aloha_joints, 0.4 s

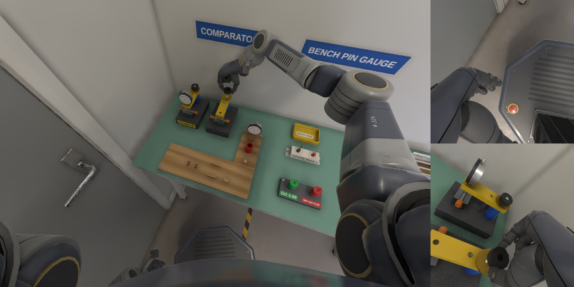R joints 19 83 -90 39 112 -57 -48, 676 -98 1011, 0 0 -100, 52 85 0, 17, tips 15 24 124, 15 66 125, 6 45 62, -10 43 56, -22 42 51. L joints -6 -40 15 69 36 -33 9, 37 211 596, -38 -56 -74, -59 -47 66, 96, tips 15 12 123, 21 -106 124, 4 -106 125, -13 -107 122, -28 -104 102. Torso joints 666. Base. Head -4 58. Camera 101 -5 1513, 53 -4 -85, -7 -100 0
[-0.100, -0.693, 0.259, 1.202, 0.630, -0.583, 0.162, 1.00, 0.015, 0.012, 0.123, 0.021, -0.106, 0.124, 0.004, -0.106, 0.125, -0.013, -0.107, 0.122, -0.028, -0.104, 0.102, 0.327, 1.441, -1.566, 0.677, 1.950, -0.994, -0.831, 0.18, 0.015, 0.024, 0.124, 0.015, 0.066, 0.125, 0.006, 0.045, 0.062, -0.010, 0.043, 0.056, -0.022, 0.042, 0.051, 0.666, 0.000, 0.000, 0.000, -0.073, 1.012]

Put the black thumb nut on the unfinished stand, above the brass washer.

[-0.100, -0.693, 0.259, 1.202, 0.630, -0.584, 0.162, 1.00, 0.015, 0.012, 0.123, 0.021, -0.106, 0.124, 0.004, -0.106, 0.125, -0.013, -0.107, 0.122, -0.028, -0.104, 0.102, 0.323, 1.418, -1.565, 0.673, 1.938, -0.972, -0.842, 0.02, 0.016, 0.037, 0.121, 0.016, 0.054, 0.122, 0.006, 0.044, 0.063, -0.011, 0.042, 0.056, -0.022, 0.042, 0.051, 0.666, 0.000, 0.000, 0.000, -0.073, 1.011]
